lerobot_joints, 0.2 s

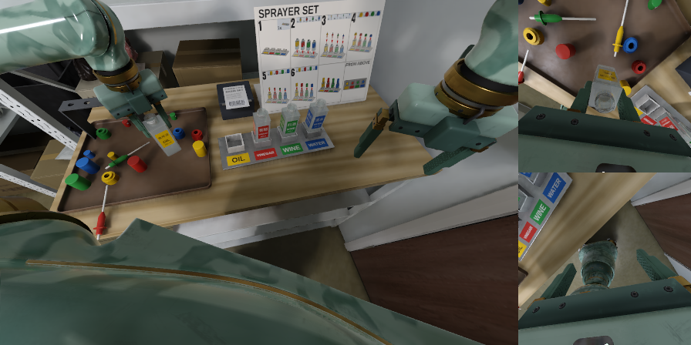R joints 121 43 -95 122 -107 109 -137, 397 -155 201, -1 0 -100, 0 -100 0, 110. L joints 124 82 -111 126 130 -110 137, 378 368 133, 0 0 -100, 84 -55 0, 43. Torso joints 278. Base. Head 18 60. Camera 153 21 457, 48 15 -87, 31 -95 0
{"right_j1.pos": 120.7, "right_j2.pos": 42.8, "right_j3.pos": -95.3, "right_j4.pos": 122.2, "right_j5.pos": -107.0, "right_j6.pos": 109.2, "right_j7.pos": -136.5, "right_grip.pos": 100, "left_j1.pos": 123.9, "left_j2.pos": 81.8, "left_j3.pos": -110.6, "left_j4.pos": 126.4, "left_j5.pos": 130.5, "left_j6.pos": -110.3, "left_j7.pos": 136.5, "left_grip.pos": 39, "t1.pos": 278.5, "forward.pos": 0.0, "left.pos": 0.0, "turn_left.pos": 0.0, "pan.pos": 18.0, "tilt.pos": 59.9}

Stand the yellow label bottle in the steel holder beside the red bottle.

{"right_j1.pos": 120.7, "right_j2.pos": 42.8, "right_j3.pos": -95.3, "right_j4.pos": 122.2, "right_j5.pos": -107.0, "right_j6.pos": 109.2, "right_j7.pos": -136.6, "right_grip.pos": 100, "left_j1.pos": 124.2, "left_j2.pos": 72.3, "left_j3.pos": -108.2, "left_j4.pos": 123.3, "left_j5.pos": 135.1, "left_j6.pos": -110.1, "left_j7.pos": 135.3, "left_grip.pos": 30, "t1.pos": 278.5, "forward.pos": 0.0, "left.pos": 0.1, "turn_left.pos": 0.0, "pan.pos": 18.0, "tilt.pos": 59.9}
